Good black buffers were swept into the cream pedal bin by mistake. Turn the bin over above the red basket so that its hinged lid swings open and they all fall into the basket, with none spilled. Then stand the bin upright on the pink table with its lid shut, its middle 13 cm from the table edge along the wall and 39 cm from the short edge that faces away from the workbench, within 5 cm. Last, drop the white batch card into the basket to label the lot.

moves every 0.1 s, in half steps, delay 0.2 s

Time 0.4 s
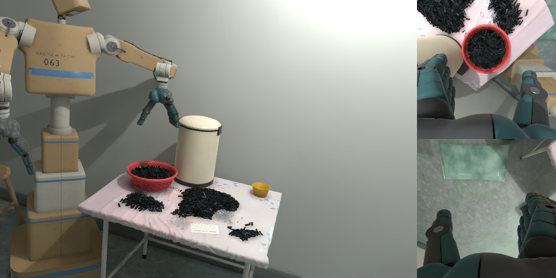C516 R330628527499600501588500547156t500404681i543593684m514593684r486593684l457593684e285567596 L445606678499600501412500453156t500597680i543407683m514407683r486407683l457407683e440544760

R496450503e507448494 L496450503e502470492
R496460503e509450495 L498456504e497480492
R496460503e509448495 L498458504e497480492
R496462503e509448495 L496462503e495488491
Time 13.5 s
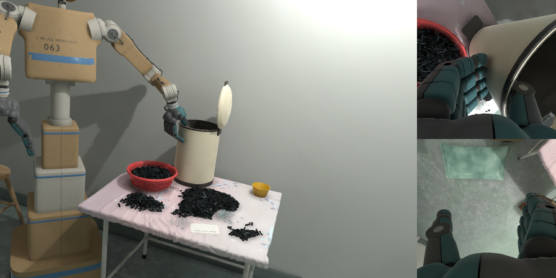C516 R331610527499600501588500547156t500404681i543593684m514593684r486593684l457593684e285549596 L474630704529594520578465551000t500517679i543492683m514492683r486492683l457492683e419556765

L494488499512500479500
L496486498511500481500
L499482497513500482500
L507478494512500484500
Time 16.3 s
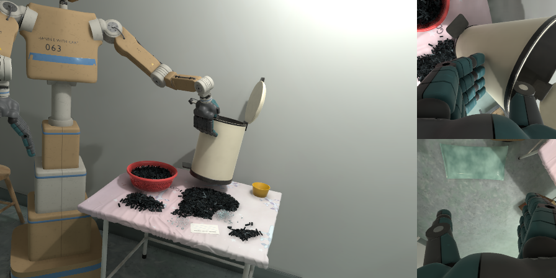C516 R331610527499600501588500547156t500404681i543593684m514593684r486593684l457593684e284550596 L515607677521590538550456575006t500518680i543486685m514486685r486486685l457487685e438547709

L472468460501468494500
L470470464499468493500
L475480473500468491500
L482494487500470491500
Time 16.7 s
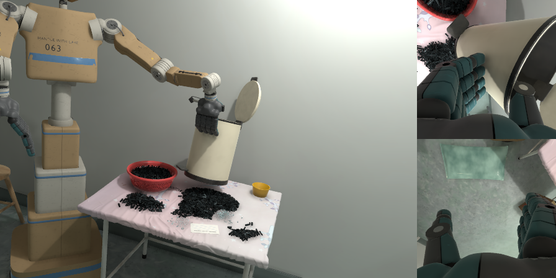C516 R331610527499600501588500547156t500404681i543593684m514593684r486593684l457593684e284550596 L513604667510593534531464588006t500518680i543487685m514487685r486487685l457487685e440539698

L489508504498474490500
L497512516497480492500
L504506524495486496500
L509492524490488498500
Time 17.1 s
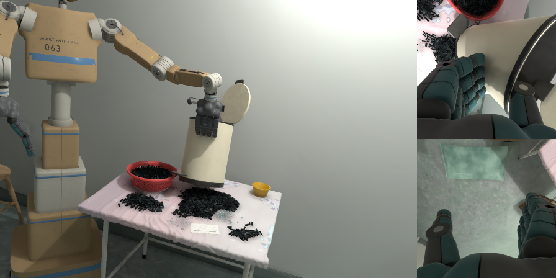C516 R331610526499600501588500547156t500404681i543593684m514593684r486593684l457593684e284550596 L511607662504597526510474596005t500518680i543487685m514487685r486487685l457487685e440538697

L512478521482490500500
L510474516482494500500
L502478510
L495482502501500498500
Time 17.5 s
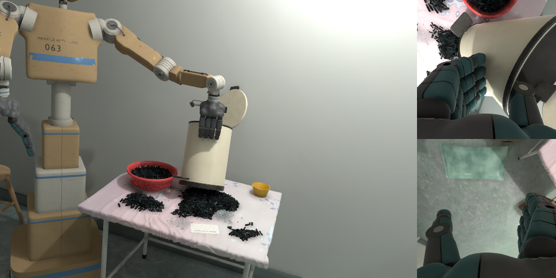C516 R331610527499600501588500547156t500404681i543593684m514593684r486593684l457593684e284550596 L514610666501599512501488599003t500518680i543490684m514490684r486490684l457490684e442538705

hold
hold
hold
hold
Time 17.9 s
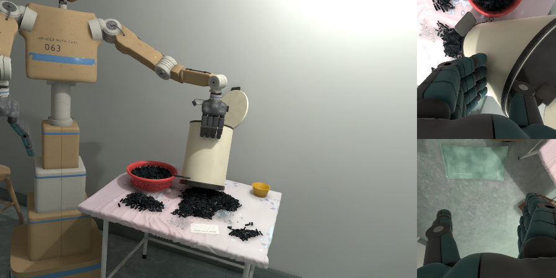C516 R331610527499600501588500547156t500404681i543593684m514593684r486593684l457593684e284550596 L515610667500600507500493600002t500518680i543491683m514491683r486491683l457491683e443537707

hold
hold
hold
hold
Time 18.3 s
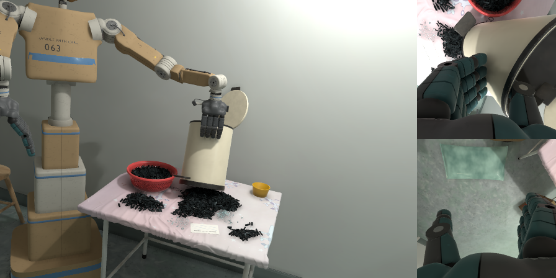C516 R331610527499600501588500547156t500404681i543593684m514593684r486593684l457593684e284550596 L515610667500600507500493600002t500518680i543491683m514491683r486491683l457491683e443537707

hold
hold
hold
hold
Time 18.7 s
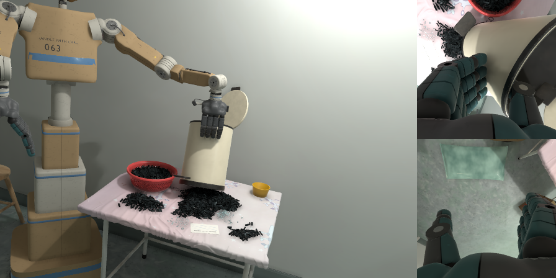C516 R331610527499600501588500547156t500404681i543593684m514593684r486593684l457593684e284550596 L515610667500600507500493600002t500518680i543491683m514491683r486491683l457491683e443537707

hold
hold
hold
hold
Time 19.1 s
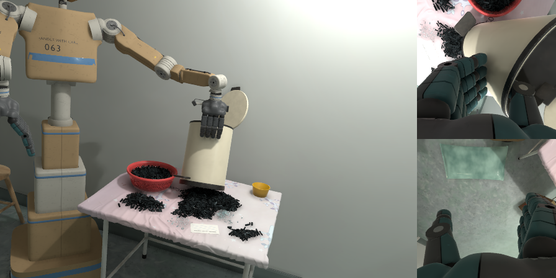C516 R331610527499600501588500547156t500404681i543593684m514593684r486593684l457593684e284550596 L515610667500600507500493600002t500518680i543491683m514491683r486491683l457491683e443537707

hold
hold
hold
hold
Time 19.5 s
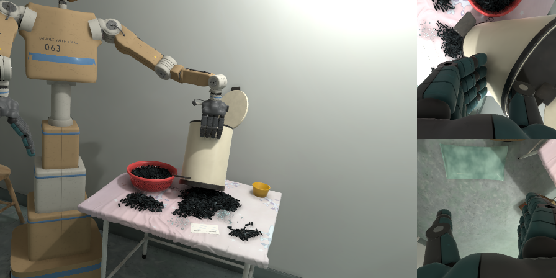C516 R331610527499600501588500547156t500404681i543593684m514593684r486593684l457593684e284550596 L515610667500600507500493600002t500518680i543491683m514491683r486491683l457491683e443537707

hold
hold
hold
hold
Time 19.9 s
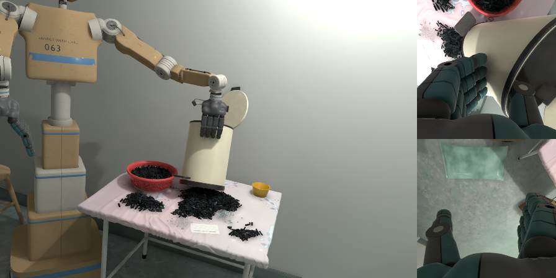C516 R331610527499600501588500547156t500404681i543593684m514593684r486593684l457593684e284550596 L515610667500600507500493600002t500518680i543491683m514491683r486491683l457491683e443537707

hold
hold
hold
hold
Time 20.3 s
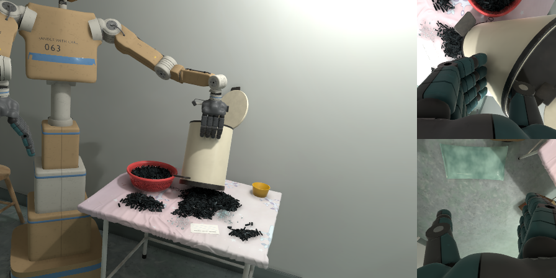C516 R331610527499600501588500547156t500404681i543593684m514593684r486593684l457593684e284550596 L515610667500600507500493600002t500518680i543491683m514491683r486491683l457491683e443537707

hold
hold
hold
L491480505
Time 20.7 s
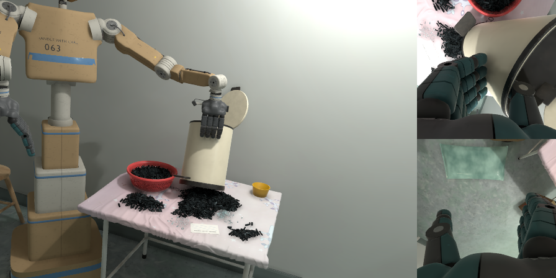C516 R331610527499600501588500547156t500404681i543593684m514593684r486593684l457593684e284550596 L515610667500600507500493600002t500518680i543491683m514491683r486491683l457491683e443537707

hold
hold
hold
hold
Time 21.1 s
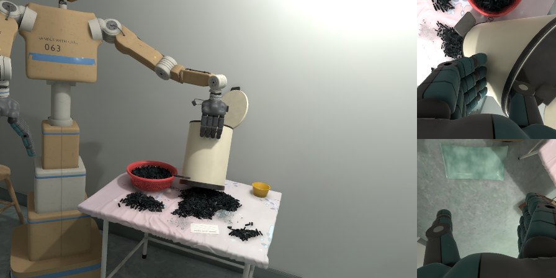C516 R331610527499600501588500547156t500404681i543593684m514593684r486593684l457593684e284550596 L515610667500600507500493600002t500518680i543491683m514491683r486491683l457491683e443537707

hold
hold
hold
hold
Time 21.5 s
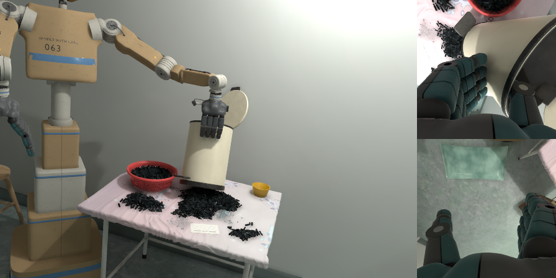C516 R331610527499600501588500547156t500404681i543593684m514593684r486593684l457593684e284550596 L515610667500600507500493600002t500518680i543491683m514491683r486491683l457491683e443537707

hold
hold
hold
hold
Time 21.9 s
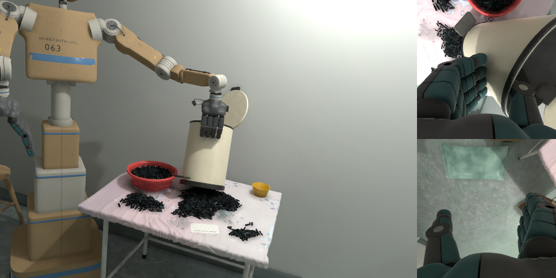C516 R331610527499600501588500547156t500404681i543593684m514593684r486593684l457593684e284550596 L515610667500600507500493600002t500518680i543491683m514491683r486491683l457491683e443537708

hold
L503480508492490498500
L515478511481482498500
L520478518478478496500
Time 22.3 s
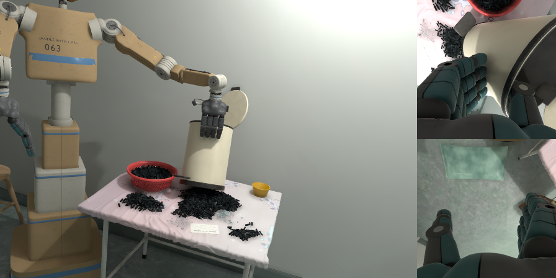C516 R331610527499600501588500547156t500404681i543593684m514593684r486593684l457593684e284550596 L515610667500600507500493600002t500518680i543491683m514491683r486491683l457491683e443537707

L520480518479476497500
L519482520482472496500
L519484520483472494500
L518490524483472494500
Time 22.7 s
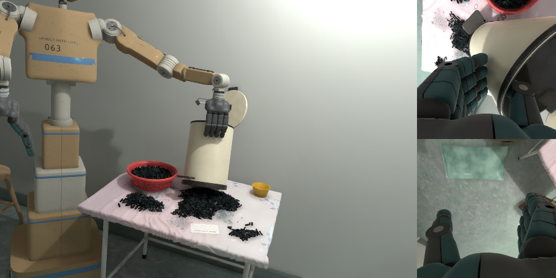C516 R331610527499600501588500547156t500404681i543593684m514593684r486593684l457593684e284550596 L520609669501600493487507599000t500518680i543492683m514492683r486492683l457492683e445535715

L518490528483470494500
L517490534486470493500
L518490537488470492500
L517490539488470492500
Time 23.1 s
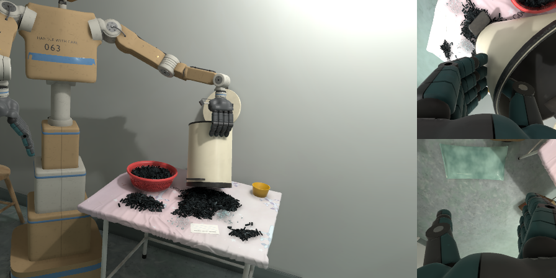C516 R330610527499600501588500547156t500404681i543593684m514593684r486593684l457593684e284550596 L526608672508597478464523591000t500517679i543493683m514493683r486493683l457493683e445535724

L515490538488470492500
L512488541487470490500
L510488540488470488500
L505486542490470489500
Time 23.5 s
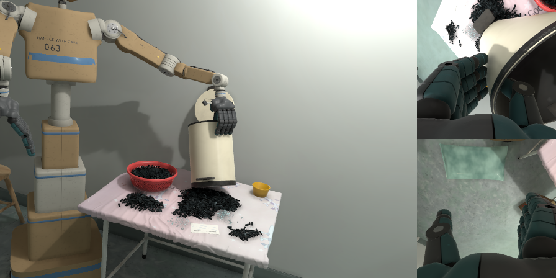C516 R331610527499600501588500547156t500404681i543593684m514593684r486593684l457593684e284549596 L532608678519594472447534578000t500517679i543493683m514493683r486493683l457493683e444536735

L499486539490470489500
L493486539489472486500
L488488539489472486500
L484488539493470488500
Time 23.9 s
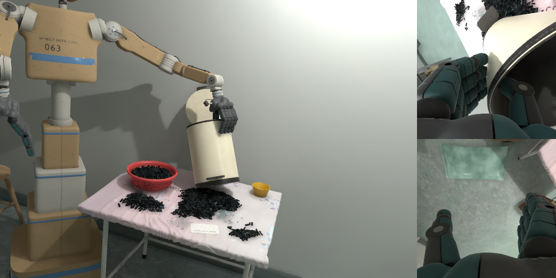C516 R331610527499600501588500547156t500404681i543593684m514593684r486593684l457593684e284549596 L534607685531590470435544563000t500517679i543493683m514493683r486493683l457493683e441534750

L480488539493470488500
L478488538493472486500
L475488535494472484500
L471488528495472482500
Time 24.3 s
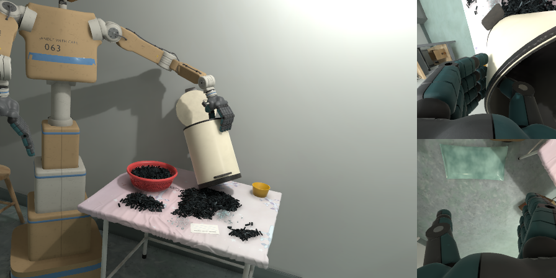C516 R330610527499600501588500547156t500404681i543593684m514593684r486593684l457593684e284549596 L532606692548583472428556541000t500516679i543493683m514493683r486493683l457493683e437531763

L466486521493474481500
L458488518494474480500
L456490515495474478500
L452490513496476476500
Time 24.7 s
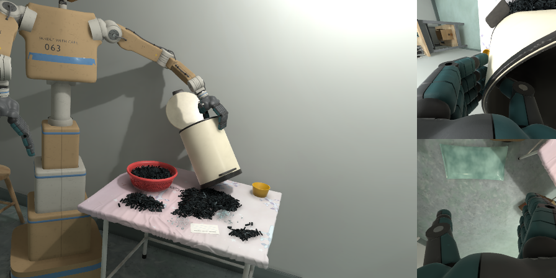C516 R331610527499600501588500547156t500404681i543593684m514593684r486593684l457593684e284549596 L527606698563575480429567523000t500517679i543494682m514494682r486494682l457494682e432529772

L448490513498478475500
L440488510497482472500
L434490509497488470500
L425494509497498468500
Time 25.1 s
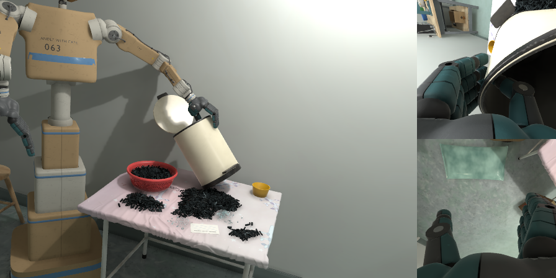C516 R330610527499600501588500547156t500404681i543593684m514593684r486593684l457593684e285549596 L518606701578562490438578508000t500517679i543494682m514494682r486494682l457494682e425538776

L420498511498508466500
L433496515498512466500
L451494519498514466500
L468488516496516467500
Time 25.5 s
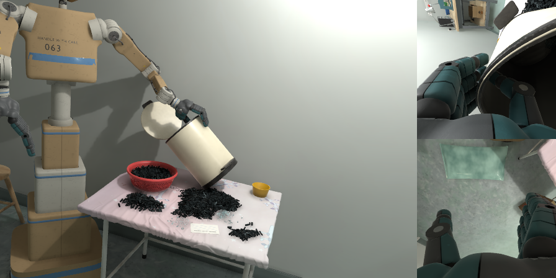C516 R331610527499600501588500547156t500404681i543593684m514593684r486593684l457593684e284549596 L503607703590543491457590503000t500518679i543494682m514494682r486494682l457494682e408553780

L476486518495518469500t500477489
L483486517495518469500
L490490517495518469500
L500490515493518468500
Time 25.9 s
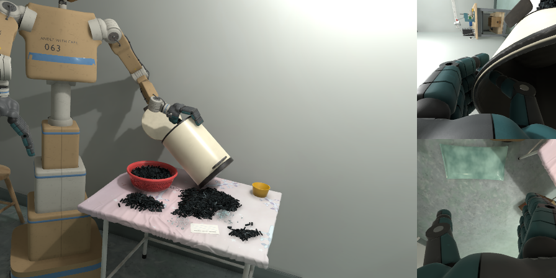C516 R331610527499600501588500547156t500404681i543593684m514593684r486593684l457593684e285549596 L496608707596521480479598503000t500520680i543495682m514495682r486495682l457495682e392560785

L510488511493516468500
L514478504490514469500
L512466499487514467500
L504448500486510465500
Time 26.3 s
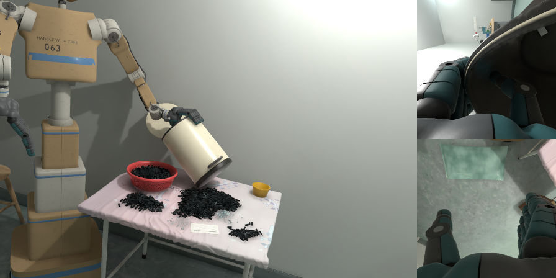C516 R330610527499600501588500547156t500404681i543593684m514593684r486593684l457593684e285549596 L496608710595503468497600501000t500520679i543494682m514494682r486494682l457494682e388562785

L492434503487504467500
L481432509487500472500
L479436508485496471500
L486436502483492466500
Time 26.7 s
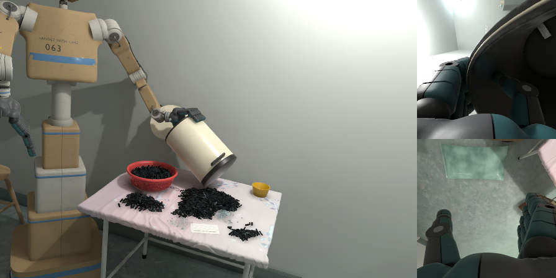C516 R331610527499600501588501547156t500404681i543593684m514593684r486593684l457593684e285549596 L497604711591489460510599497003t500524680i543495682m514495682r486495682l457495682e389561785

L492440494483488461500
L499454493485490466500
L502468496
hold
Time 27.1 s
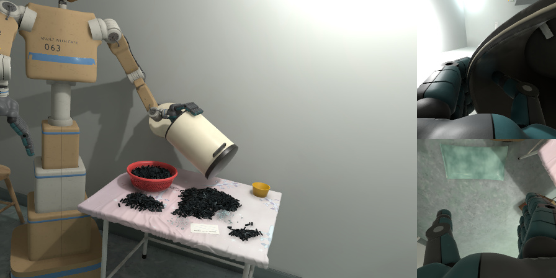C516 R330610527499600501588500547156t500404681i543593684m514593684r486593684l457593684e284549596 L493595711591478464521597493004t500525679i543495682m514495682r486495682l457495682e387563785

hold
hold
hold
hold
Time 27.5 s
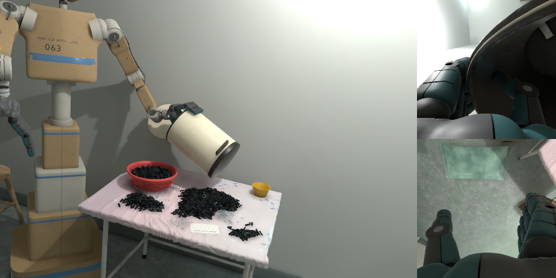C516 R331610527499600501588500547156t500404681i543593684m514593684r486593684l457593684e285549596 L494595710591476466523597492004t500525679i543495682m514495682r486495682l457495682e386564784

hold
hold
hold
hold
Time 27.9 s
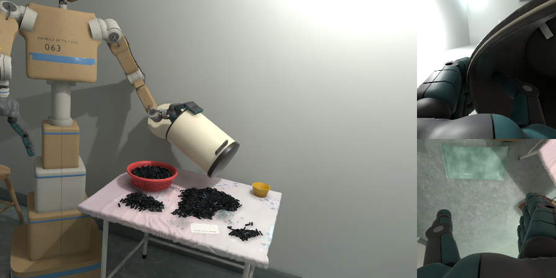C516 R331610527499600501588500547156t500404681i543593684m514593684r486593684l457593684e285549596 L493595710591476466523597493005t500525679i543495682m514495682r486495682l457495682e386563784

hold
hold
hold
hold
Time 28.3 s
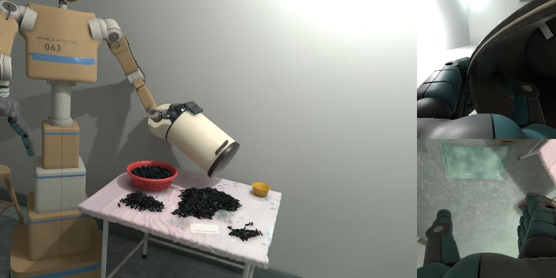C516 R331610527499600501588500547156t500404681i543593684m514593684r486593684l457593684e284549596 L493594710591476466523597493005t500525679i543495682m514495682r486495682l457495682e386563784

hold
hold
hold
hold
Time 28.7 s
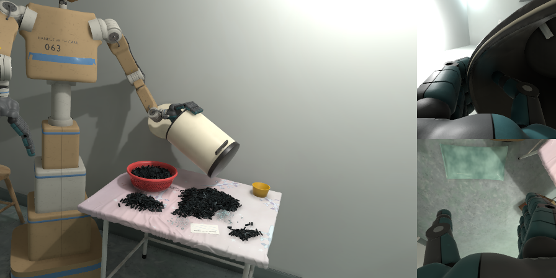C516 R331610527499600501588500547156t500404681i543593684m514593684r486593684l457593684e285549596 L493595710591476466523597493005t500525679i543495682m514495682r486495682l457495682e386563784

hold
hold
hold
hold
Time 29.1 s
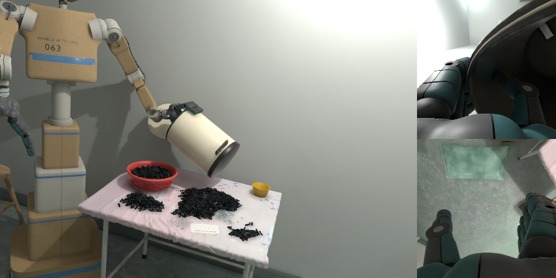C516 R331610527499600501588500547156t500404681i543593684m514593684r486593684l457593684e285549596 L493595710591476466523597493005t500525679i543495682m514495682r486495682l457495682e386563784

hold
hold
hold
hold
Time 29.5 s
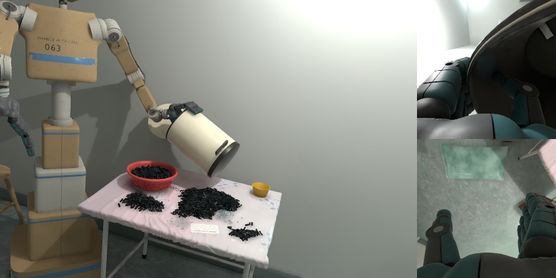C516 R331610527499600501588500547156t500404681i543593684m514593684r486593684l457593684e285549596 L493595710591476466523597493005t500525679i543495682m514495682r486495682l457495682e386563784

hold
hold
hold
hold
